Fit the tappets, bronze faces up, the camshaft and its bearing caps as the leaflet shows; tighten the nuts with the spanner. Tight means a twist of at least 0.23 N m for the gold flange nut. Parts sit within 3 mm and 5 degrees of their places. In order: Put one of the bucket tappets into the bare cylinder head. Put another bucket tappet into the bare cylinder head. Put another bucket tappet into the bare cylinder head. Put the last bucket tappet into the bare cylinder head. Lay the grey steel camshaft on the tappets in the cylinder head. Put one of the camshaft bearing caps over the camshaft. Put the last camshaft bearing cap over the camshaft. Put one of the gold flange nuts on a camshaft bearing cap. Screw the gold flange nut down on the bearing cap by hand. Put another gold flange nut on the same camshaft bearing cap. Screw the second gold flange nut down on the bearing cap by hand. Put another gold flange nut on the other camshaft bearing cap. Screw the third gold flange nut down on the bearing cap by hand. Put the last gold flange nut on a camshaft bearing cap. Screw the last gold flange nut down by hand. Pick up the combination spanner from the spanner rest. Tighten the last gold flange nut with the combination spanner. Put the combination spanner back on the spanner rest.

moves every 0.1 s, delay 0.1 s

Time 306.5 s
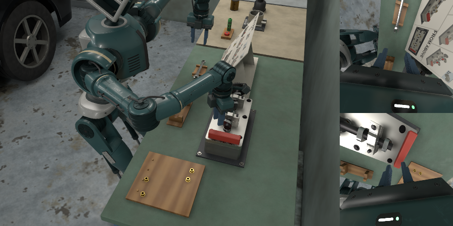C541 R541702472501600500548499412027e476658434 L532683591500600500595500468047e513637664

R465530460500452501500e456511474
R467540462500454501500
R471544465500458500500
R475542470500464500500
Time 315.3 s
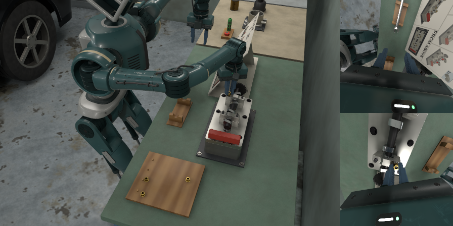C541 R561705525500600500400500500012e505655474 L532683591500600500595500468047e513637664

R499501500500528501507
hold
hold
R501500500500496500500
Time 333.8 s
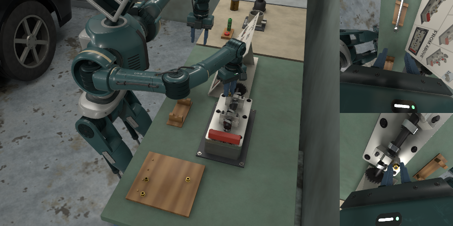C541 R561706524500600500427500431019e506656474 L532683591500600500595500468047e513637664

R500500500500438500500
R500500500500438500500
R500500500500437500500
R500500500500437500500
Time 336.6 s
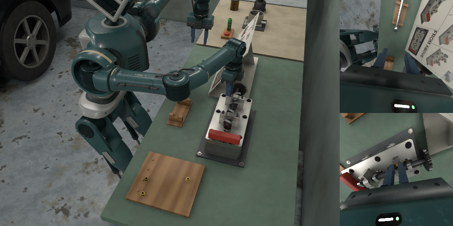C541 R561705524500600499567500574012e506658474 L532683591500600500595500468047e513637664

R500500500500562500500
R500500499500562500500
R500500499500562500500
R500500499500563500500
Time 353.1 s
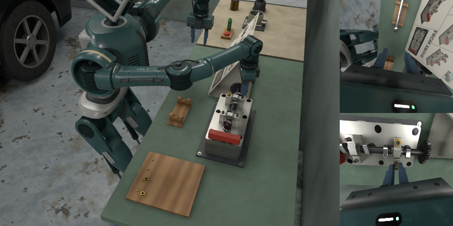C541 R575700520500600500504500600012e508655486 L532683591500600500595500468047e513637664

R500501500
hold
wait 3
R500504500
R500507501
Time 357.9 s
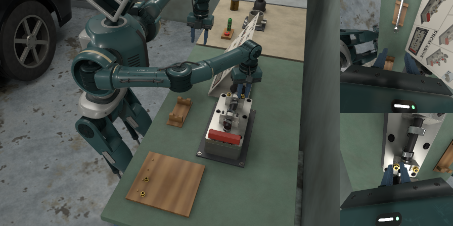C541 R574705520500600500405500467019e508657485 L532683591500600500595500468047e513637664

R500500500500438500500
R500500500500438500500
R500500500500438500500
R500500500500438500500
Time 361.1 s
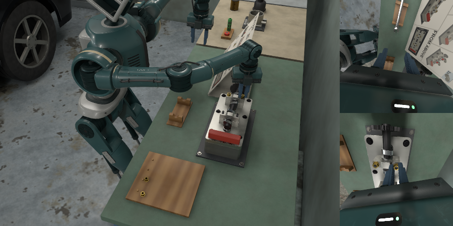C541 R575705520500600500597500474012e508657485 L532683591500600500595500468047e513637664

R500500500500562500500
R500500500500562500500
R500500500500562500500
R500500500500562500500
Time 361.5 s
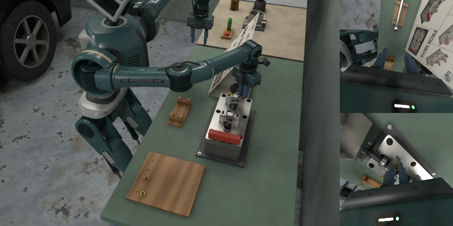C541 R575705520500600500530500405012e508657485 L532683591500600500595500468047e513637664

R500501500500562500500
R500501500500562500500
R500500500500562500500
R500500500500563500500
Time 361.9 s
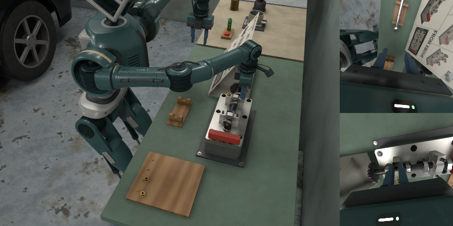C541 R575705520500600500445500417012e508656485 L532683591500600500595500468047e513637664

R500500500500562501500
R500500500500562501500
R500500500500562500500
R500500500499561500500e499502500
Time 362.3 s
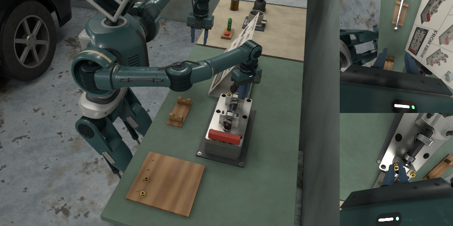C541 R575705520500600500402500480012e508656485 L532683591500600500595500468047e513637664

R500500500500555500500
R500500500500546500510
R500500500500528500507
hold
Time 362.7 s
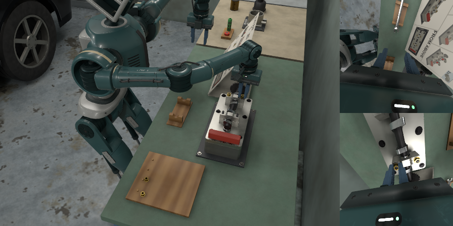C541 R575705520500600500414500550017e508657485 L532683591500600500595500468047e513637664

hold
R500500500500500500500
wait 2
R500501500500475500500
R500501500500450500500
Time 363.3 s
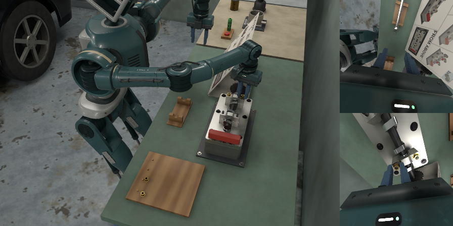C541 R575705520500600500410500543019e508657485 L532683591500600500595500468047e513637664

R500500500500439500500
R500499500500438500500
R500500500500438500500
R500500500500438500500
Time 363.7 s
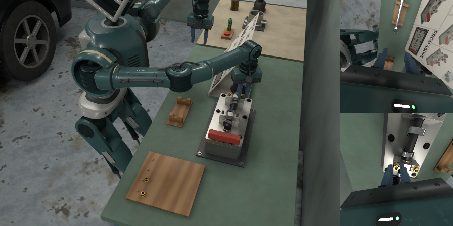C541 R574705520500600500405500468019e508657485 L532683591500600500595500468047e513637664

R500500500500438500500
R500500500500438500500
R500500500500438500500
R500500500500438500500
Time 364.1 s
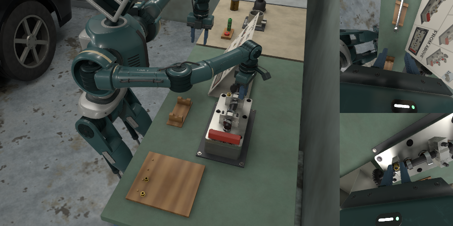C541 R574705520500600500466500406019e508657485 L532683591500600500595500468047e513637664

R500500500500437500500
R500500500500438500500
R500500500500438500500
R500500500500438500500
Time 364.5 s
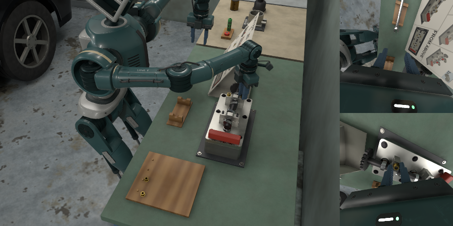C541 R574705520500600500552500414019e508657485 L532683591500600500595500468047e513637664

R500500500500438500500
R500500500500438500500
R500500500500438500500
R500500500500438500500
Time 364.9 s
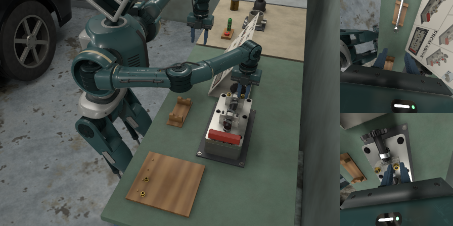C541 R574705520500600499599500487019e508657485 L532683591500600500595500468047e513637664

R500500500500438501500
R500500500500438501500
R500500501500438500500
R500500500500439500500
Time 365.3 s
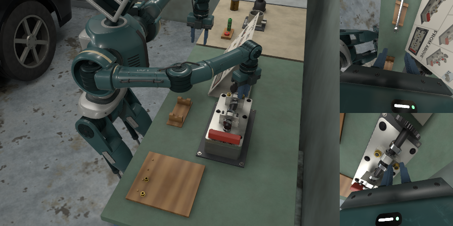C541 R574705520500600500573501569019e508657485 L532683591500600500595500468047e513637664

R500500500500444500500
R500500500500454500481
R500500500500473500500
R500500500500490500500
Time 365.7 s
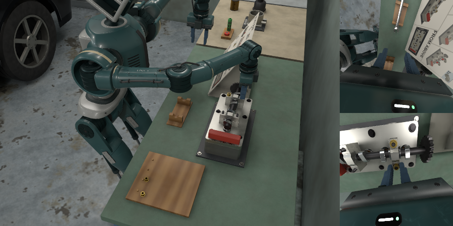C541 R574705520500600500506500600013e508657485 L532683591500600500595500468047e513637664

hold
R500500500500504500500
R500500500500525500500
R500500500500547500500
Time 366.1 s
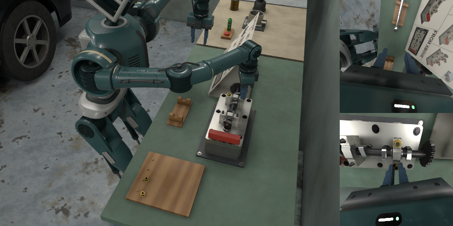C541 R574705520500600500518500598012e508657485 L532683591500600500595500468047e513637664

R500500500500559500500
R500500500500562500500
R500500500500562500500
R500500500500562500500
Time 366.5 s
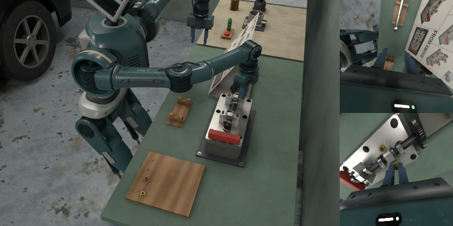C541 R574705520500600500581500559012e508657485 L532683591500600500595500468047e513637664

R500500500500562500500
R500500500500563500500
R500500500500562500500
R500500500500562500500
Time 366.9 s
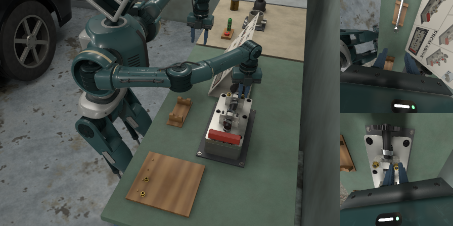C541 R575705520500600500593500464012e508657485 L532683591500600500595500468047e513637664

R500500500500562500500
R500500500500562500500
R500500500500562500500
R500500500500563500500
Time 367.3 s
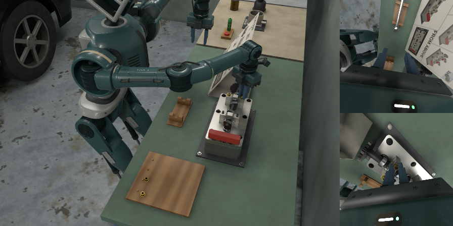C541 R575705520500600500530500405012e508657485 L532683591500600500595500468047e513637664

R500500500500562500500
R500500500500562500500
R500500500500562500500
R500500500500562500500
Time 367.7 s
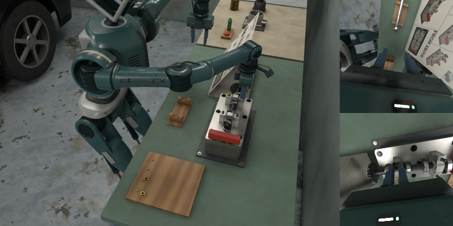C541 R575705520500600500445500417012e508657485 L532683591500600500595500468047e513637664

R500500500500562500500
R500500500500562500500
R500500500500563500500e502504501
R500500500500561500500
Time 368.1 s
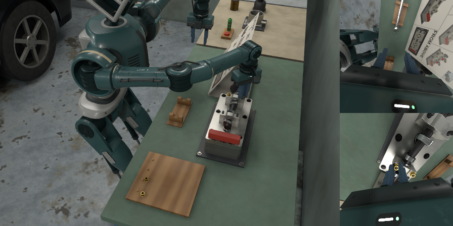C541 R575705520500600500402500480012e508657485 L532683591500600500595500468047e513637664

R500500500500555500500
R500500500500546500510
R500500500500528500507
hold
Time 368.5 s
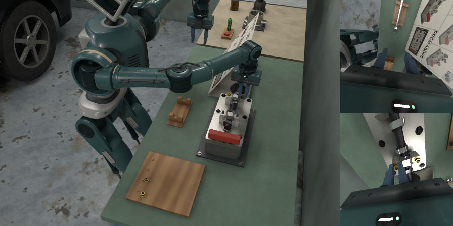C541 R575705520500600500414500551018e508657485 L532683591500600500595500468047e513637664

hold
R500500500500496501500
R500500500500475501500
R500500500500452500500
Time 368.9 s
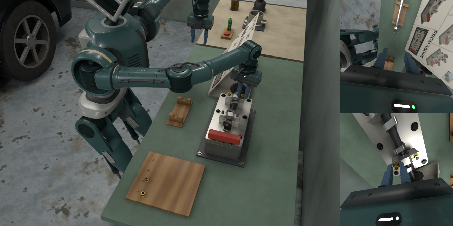C541 R575705520499600500413500549019e508657485 L532683591500600500595500468047e513637664

R500500500500440500500
R500500500500438500500
R500500500500438500500
R500500500500438500500
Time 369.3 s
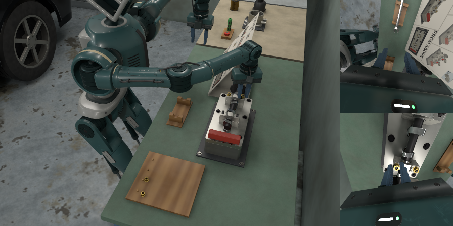C541 R575705520500600500405499467019e508657485 L532683591500600500595500468047e513637664

R500500500500438500500
R500500500500438500500
R500500500500438500500
R500500500500438500500
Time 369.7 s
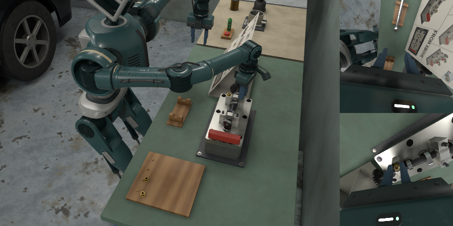C541 R575705520500600499477499403019e508657485 L532683591500600500595500468047e513637664

R500500500501438500500
R500500500501438500500
R500500500500438500500
R500500500500437500500
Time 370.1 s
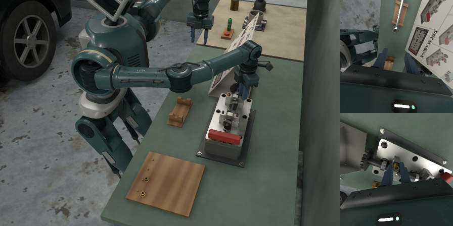C541 R574705520500600500552500414019e508658485 L532683591500600500595500468047e513637664

R500500500500437500500
R500500500500438500500
R500500500500438500500
R500500500500438500500
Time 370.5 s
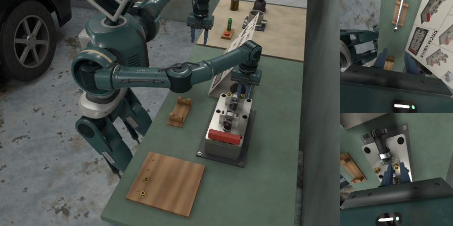C541 R574705520500600500599500487019e508657485 L532683591500600500595500468047e513637664

R500500500500438500500
R500500500500438500500
R500500500500438500500
R500500500500439500500
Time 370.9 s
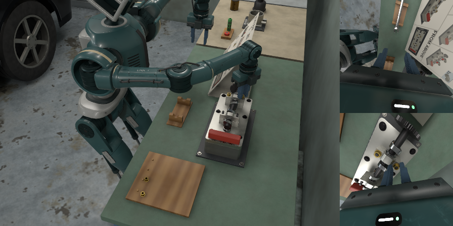C541 R574705520500600500572500569019e508657485 L532683591500600500595500468047e513637664

R500500500500445500500
R500500500500454500481
R500500500500473500500
R500500500500490500500
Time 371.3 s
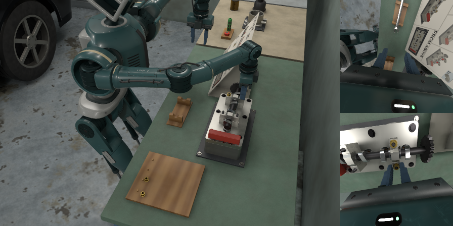C541 R574705520500600500508500600014e508658485 L532683591500600500595500468047e513637664

hold
hold
hold
R500500500500525500500
R500500500500549500500
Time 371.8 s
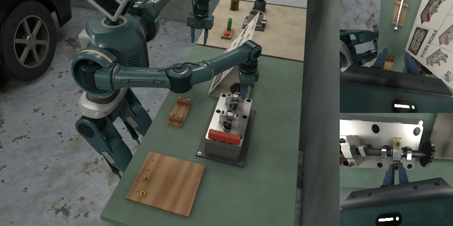C541 R574705520500600500516500599012e508658485 L532683591500600500595500468047e513637664

R500500500500561500500
R500500500500562500500
R500500500500562500500
R500500500500562500500
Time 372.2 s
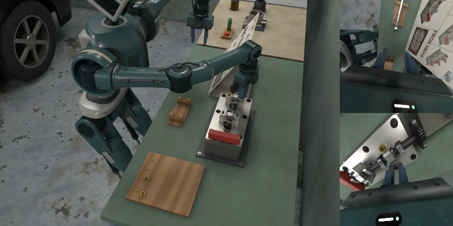C541 R575705520500600500587500550012e508657485 L532683591500600500595500468047e513637664

R500500500500562500500
R500500500500562500500
R500500500500563500500
R500500500500563500500
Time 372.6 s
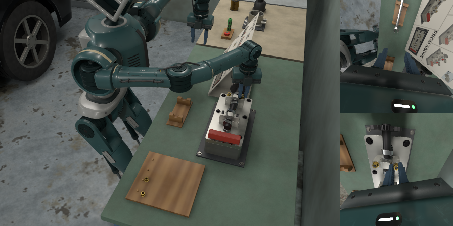C541 R575705520500600500593500464012e508657485 L532683591500600500595500468047e513637664

R500500500500562500500
R500500500500561500500
R500500500500562500500
R500500500500563500500
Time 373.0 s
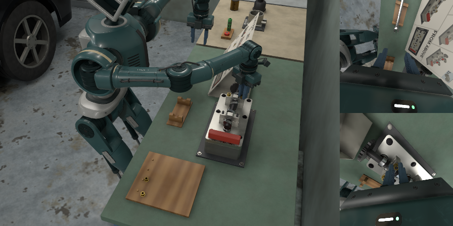C541 R575705520500600500541500409012e508657485 L532683591500600500595500468047e513637664

R500500500500562500500
R500500500500562500500
R500500500500562500500
R500500500500562500500
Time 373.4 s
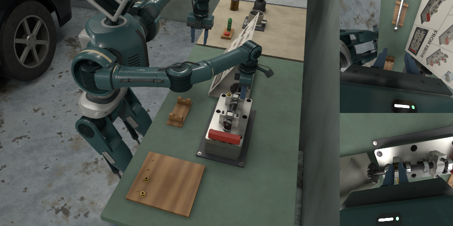C541 R575706520500600500445500417012e508657485 L532683591500600500595500468047e513637664

R500500500500563500500
R500500500500562500500
R500500500500562500500
R500500500500561500500
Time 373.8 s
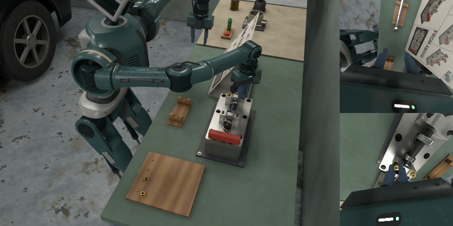C541 R575706520500600500400500491012e508657485 L532683591500600500595500468047e513637664

R500500500500555500500
R500500500500546500510
R500500500500528500507
hold
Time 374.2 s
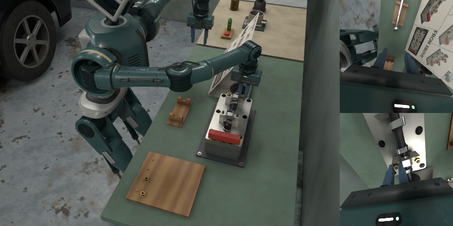C541 R575706520500600500415500553021e508656485 L532683591500600500595500468047e513637664

hold
R500500500500496501500
R500500500500475501500
R500500500500452500500
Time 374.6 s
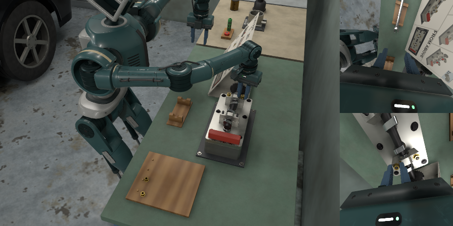C541 R575706520499600500409499542019e508656485 L532683591500600500595500468047e513637664

R500500500500440500500
R500500500500438500500
R500500501500438500500
R500500500500438500500
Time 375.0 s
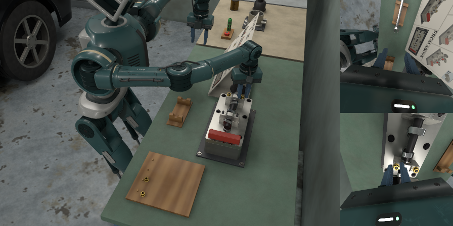C541 R574706520499600500405499468019e508657485 L532683591500600500595500468047e513637664

R500500500500438500500
R500500500500438500500
R500500500501438500500
R500500500501438500500
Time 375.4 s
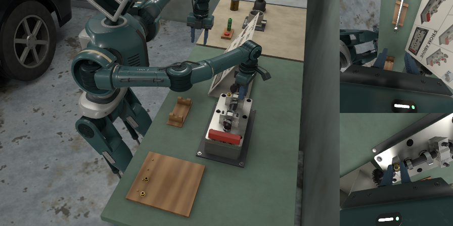C541 R574706520500600499466499406019e508657485 L532683591500600500595500468047e513637664

R500500500500438500500
R500500500500437500500
R500500500500438500500
R500500500500438500500
